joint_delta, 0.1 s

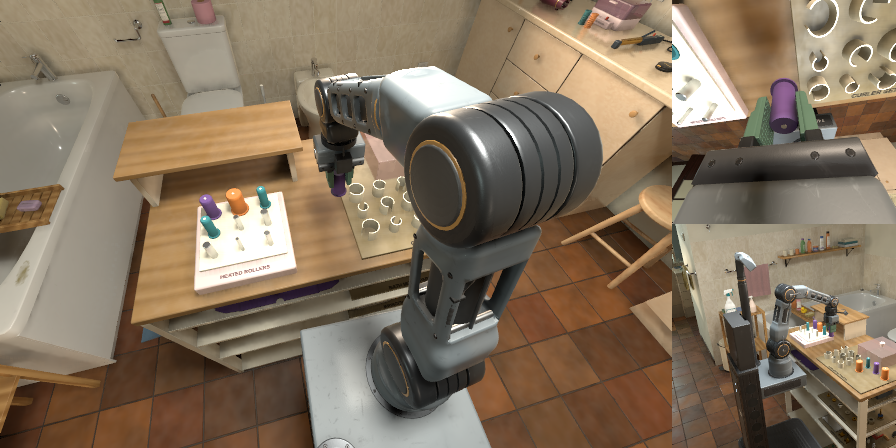R joints -8 7 110 0 63 6, 448 54 165, -1 0 -100, 3 -100 0, 29. Torso joints 443. Base. Camera 10 152 620, 56 -12 -82, -20 -98 0

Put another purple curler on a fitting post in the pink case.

R424517477505505574471 B500500500
